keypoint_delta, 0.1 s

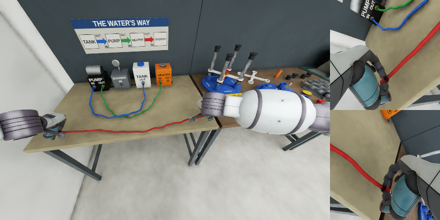R 252 490 432, 48 88 7, -14 0 99, 0, tips 23 43 132, 31 73 136, 9 54 83. L -559 488 312, -48 87 -7, 13 0 -99, 2, tips 24 -41 133, 28 -72 136, 8 -54 83. Base. Camera 533, 0 72 70, 100 0 0

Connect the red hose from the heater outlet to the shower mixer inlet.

R500499500499500505501500496t504512495i498487493m500500496 L499499501500499504502499495t502487494i502514493m500500496
